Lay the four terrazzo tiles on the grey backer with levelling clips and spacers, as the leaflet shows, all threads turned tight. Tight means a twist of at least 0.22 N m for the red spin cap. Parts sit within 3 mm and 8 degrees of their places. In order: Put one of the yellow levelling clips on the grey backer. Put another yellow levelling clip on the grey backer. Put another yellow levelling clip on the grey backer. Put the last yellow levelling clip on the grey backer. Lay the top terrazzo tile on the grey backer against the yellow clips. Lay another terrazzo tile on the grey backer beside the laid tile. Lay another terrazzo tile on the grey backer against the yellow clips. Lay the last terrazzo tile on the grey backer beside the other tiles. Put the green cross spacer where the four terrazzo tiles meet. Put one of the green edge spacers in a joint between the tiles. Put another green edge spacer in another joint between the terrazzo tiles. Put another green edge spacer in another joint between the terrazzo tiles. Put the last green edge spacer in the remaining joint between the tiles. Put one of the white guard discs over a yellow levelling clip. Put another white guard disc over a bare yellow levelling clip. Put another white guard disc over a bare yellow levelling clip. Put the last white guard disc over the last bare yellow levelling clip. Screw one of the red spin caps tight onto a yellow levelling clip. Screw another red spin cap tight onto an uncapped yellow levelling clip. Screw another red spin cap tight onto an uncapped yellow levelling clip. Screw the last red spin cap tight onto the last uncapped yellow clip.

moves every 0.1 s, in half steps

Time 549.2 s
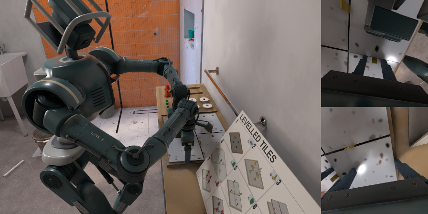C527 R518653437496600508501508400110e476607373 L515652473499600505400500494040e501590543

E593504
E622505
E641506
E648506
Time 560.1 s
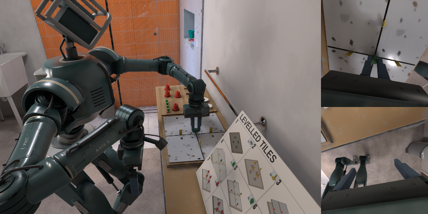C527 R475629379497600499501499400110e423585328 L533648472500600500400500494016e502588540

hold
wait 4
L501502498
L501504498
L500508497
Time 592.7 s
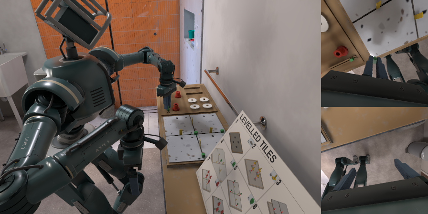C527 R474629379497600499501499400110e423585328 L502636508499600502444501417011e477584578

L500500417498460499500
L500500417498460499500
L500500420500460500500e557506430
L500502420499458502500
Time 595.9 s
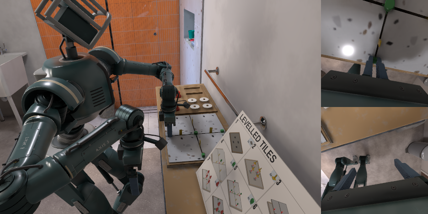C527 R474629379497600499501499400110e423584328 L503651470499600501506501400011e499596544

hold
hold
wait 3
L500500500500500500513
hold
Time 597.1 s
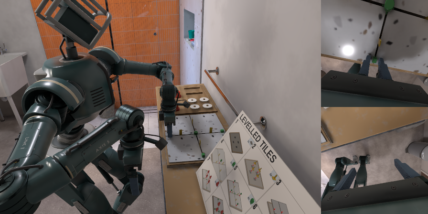C527 R475629379497600499501499400110e423584328 L503650470499600501505501400024e499596544

L499448504
L499436512500500500506
L501444520502510501500
L499464529502524504500
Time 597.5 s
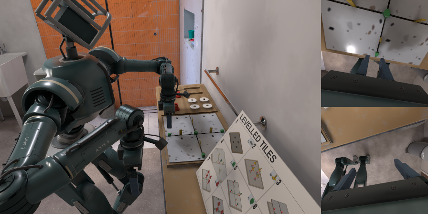C527 R474629379497600499501499400110e423584328 L503638473499600502501502400030e499591546

L498484540504532505500
L498494548504536505500
L499498550504538505500
L500500552507538505500
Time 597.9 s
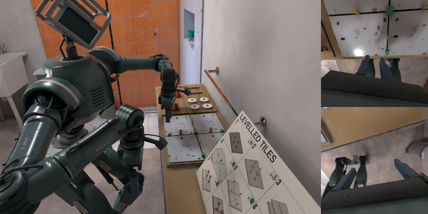C527 R474629379497600499501499400110e423584328 L503637483496600505475504403030e496589553

L501502554507538505500
L500502556504538505500
L498502555504538505500
L499502553504538505500
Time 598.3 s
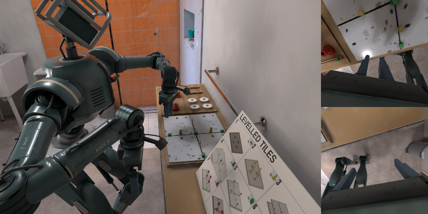C527 R474629379497600499501499400110e423584328 L502637494494599509449505414030e492587562

L501502554507538505500e477488533
L501500554507536505500e476484534
L501500554505536503500
L501500554504538505500
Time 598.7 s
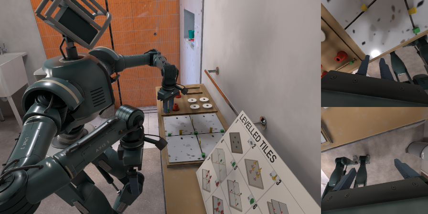C527 R474629379497600499501499400110e423584328 L503637506494599514428506431030e486585569

L501500554505538506500
L499500553505538506500
L499502553505538503500
L500502556505538503500
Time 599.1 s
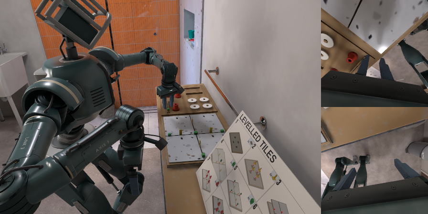C527 R474629379497600499501499400110e423584328 L502637517495598519411504454030e479584576

L501502554504538505500
L502500553505538506500
L502500553507538505500
L502502553505538503500
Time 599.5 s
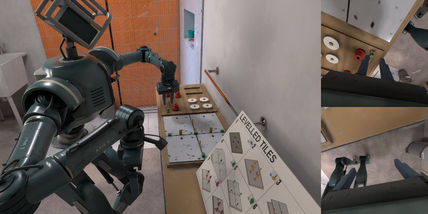C527 R475629379497600499501499400110e423584328 L503637528497597524402502480030e472582582

L501508544504532505500
L501514533503524502500
L502522518502514501500
L500528510
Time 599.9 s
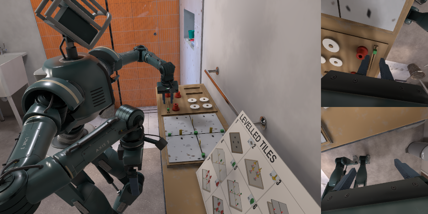C527 R474629379497600499501499400110e423584328 L503641534498597525400499495030e466582585

L499524504
L500516503
L500508500
hold
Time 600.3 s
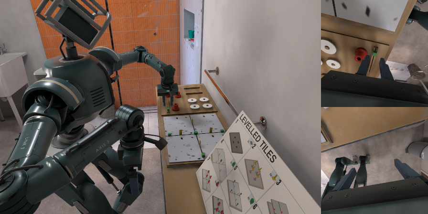C527 R474629379497600499501499400110e423584328 L503644535498597525400499495030e466583585

hold
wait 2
L502516501
L502530504
L500536503
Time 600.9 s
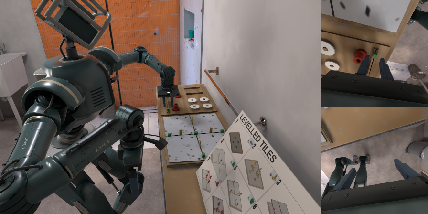C527 R474629379497600499501499400110e423584328 L503647535498597525400500495030e466584585

L499530502
L500522500500498500500
L500512500
hold
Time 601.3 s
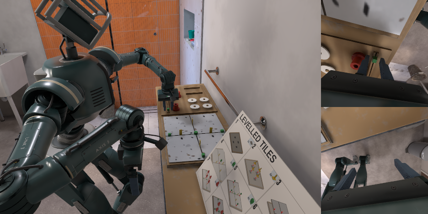C527 R474629379497600499501499400110e423584328 L503652535498597525400499494030e466585585

hold
L500500500500500500470
hold
hold
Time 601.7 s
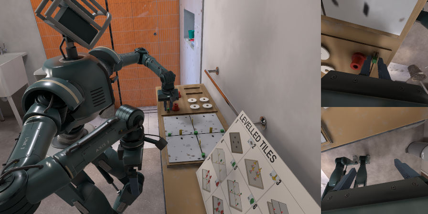C527 R474629379497600499501499400110e423584328 L503652535498597525400499494015e466585585

hold
hold
hold
L500498500
L500482500
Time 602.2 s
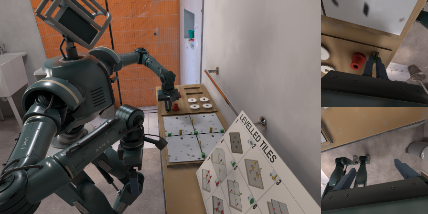C527 R474629379497600499501499400110e423584328 L503652535498597525400499494011e467585585

L501460498
L505438496e503480500
L512430489e515478493
L535444471e542484476
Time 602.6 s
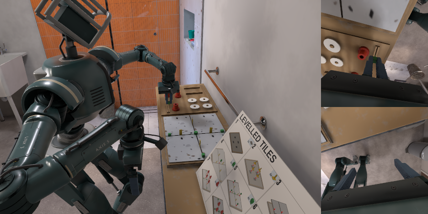C527 R474629379497600499501499400110e423584328 L505639533498597525400500494011e467582585

L557470454e563500459
L577490439
L584500432500502500500
L584504432
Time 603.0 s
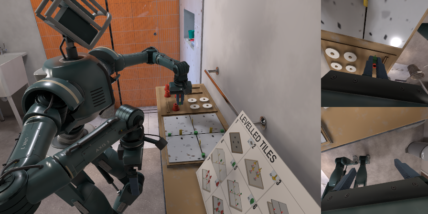C527 R474629379497600499501499400110e423585328 L519637522497597526400499494011e482583573

L576508441
L556522459
L534534475
L515542489
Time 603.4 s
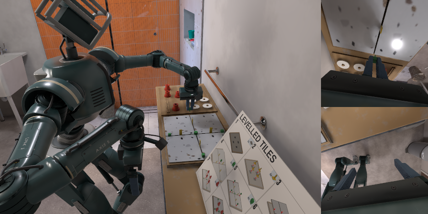C527 R475629379497600499501499400110e423585328 L531642513498597526400499494011e492585562

L505538496
L500528500
L499514502
hold
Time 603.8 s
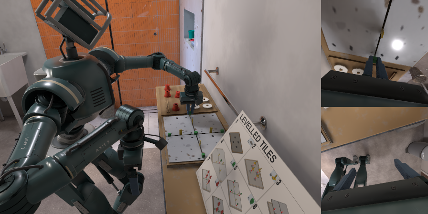C527 R474629379497600499501499400110e423585328 L531647512498597525400499495011e492588561

L500502500
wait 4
L500502500500498500500
L500504500
L501508498
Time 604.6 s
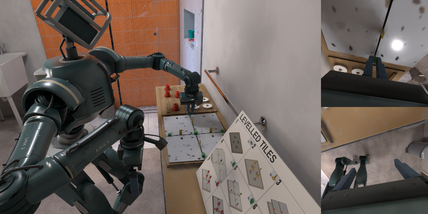C527 R474629379497600499501499400110e423585328 L531647512498597525400499494011e492588561

L500510500
L500512500
L500510500
L498510499
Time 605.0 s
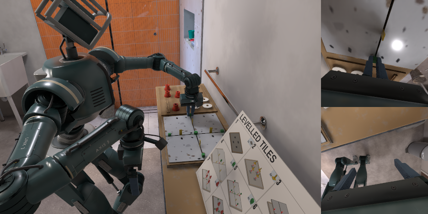C527 R474629379497600499501499400110e423585328 L531650512498597525400499494011e492589561

L500510500
L500510500
L500508500
hold
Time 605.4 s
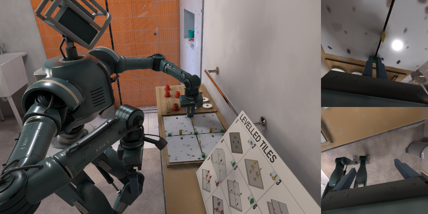C527 R474629379497600499501499400110e423585328 L531651512498597526400500494011e492589561

L500500500
hold
hold
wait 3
L500500500500500500513
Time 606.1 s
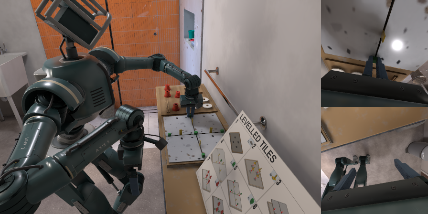C527 R474629379497600499501499400110e423585328 L531651512498597525400499494011e492589561

hold
hold
hold
hold
L500486500
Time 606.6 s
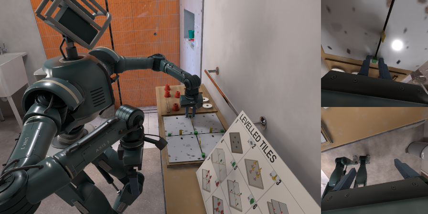C527 R474629379497600499501499400110e423585328 L531651512498597525400499494024e492589561

L500466500500500500540
L503450507500498500540
L505444513498496499538
L508456523493486495500
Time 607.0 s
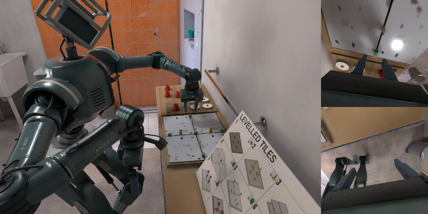C527 R474629379497600499501499400110e423585328 L532642514498597525400500492048e491586562

L511474530487474494500
L514490536485466494500
L516498540483464493500
L518502544484464491500
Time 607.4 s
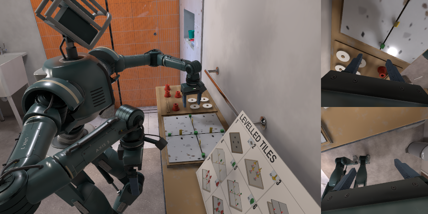C527 R475629379497600499501499400110e423585328 L535639521498599515404503471068e486585569

L519502545484466491500
L519502545484466491500
L518502544484464491500
L519502545484464491500
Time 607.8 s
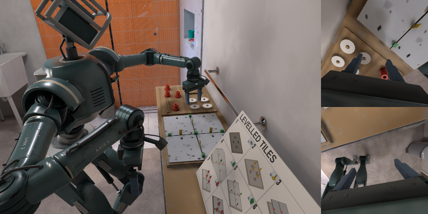C527 R474629379497600499501499400110e423585328 L538639530502600503415504447068e479585576

L519502545484466491500
L517504541484468491500
L515506535486468492500
L510514524491478496500
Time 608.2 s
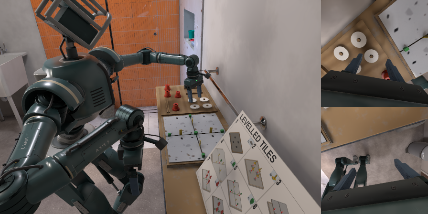C527 R474629379497600499501499400110e423585328 L542640538509599493431501428068e473585581

L507522515
L503522507498498499500
L500516503
hold
